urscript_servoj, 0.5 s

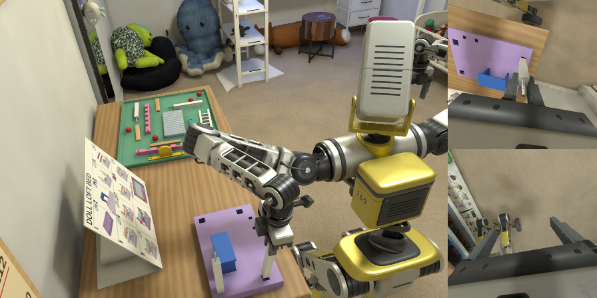R joints -5 115 27 116 -58 97 -145, 320 -338 220, 0 0 -100, 0 -100 0, 110. L joints 149 62 13 130 59 98 60, -133 377 181, 11 7 -99, -99 1 -11, 19. Torso joints 237. Base. Camera -663 574 913, 79 -15 -60, -24 -97 -8
servoj([-0.0803, 2.0028, 0.4789, 2.0267, -1.0110, 1.6979, -2.5243]) # right
rq_move(0) # right
servoj([2.5922, 1.0861, 0.2288, 2.2667, 1.0277, 1.7087, 1.0534]) # left
rq_move(211) # left
set_torso([0.237])
set_base([0.000, 0.000, 0.0000])

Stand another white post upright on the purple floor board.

servoj([2.5964, 1.0954, 0.2594, 2.2927, 1.0632, 1.6784, 1.0375]) # left
rq_move(232) # left
